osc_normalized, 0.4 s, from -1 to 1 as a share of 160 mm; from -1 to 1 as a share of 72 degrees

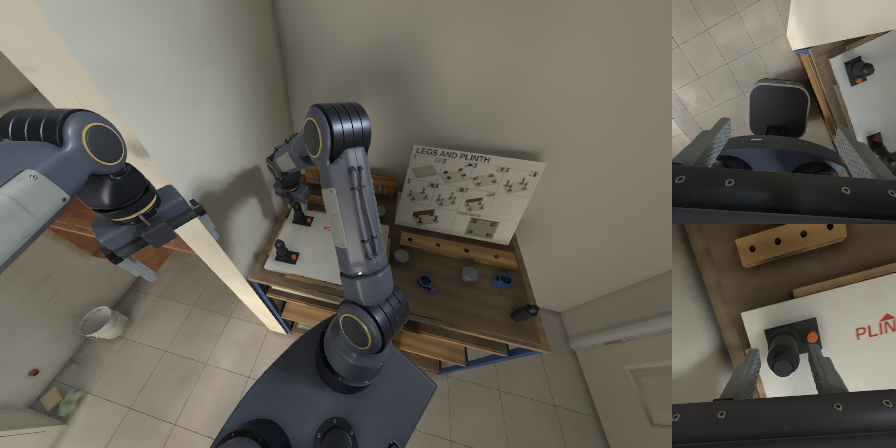R 514 -365 107, 5 -13 -99, -94 -35 0, 50. L 377 -15 366, 0 0 -100, 0 -100 0, 110. Base. Head -46 52. Camera 25 -56 726, 42 -44 -79, -73 -69 0

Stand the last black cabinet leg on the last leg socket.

[-0.198, -0.104, 0.232, 0.015, -0.006, -0.211, 0.09, 0.000, 0.000, 0.000, 0.000, 0.000, 0.000, -1.00, 0.000, 0.000, 0.000, 0.000, 0.000]
